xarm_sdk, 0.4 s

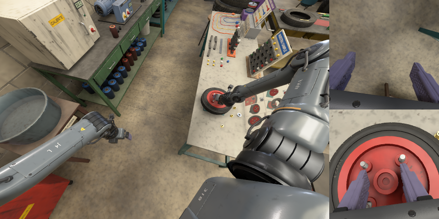R 242 -706 88, 30 -57 -77, -89 -46 0, 54. L 501 17 160, 0 -4 -100, -71 -71 3, 94. Base. Camera 205 -46 818, 33 -34 -88, -72 -69 0
right.set_servo_cartesian([242.3, -706.2, 87.7, 180.0, -39.9, -62.5])
right.set_gripper_position(486)
left.set_servo_cartesian([500.5, 16.5, 160.1, 178.5, -1.5, -44.9])
left.set_gripper_position(850)
base.move(0.0, 0.0, 0.0)

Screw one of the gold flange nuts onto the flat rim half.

right.set_servo_cartesian([216.1, -719.7, 114.2, 174.6, -32.4, -52.1])
left.set_servo_cartesian([500.6, 16.2, 160.2, 178.5, -1.5, -44.9])
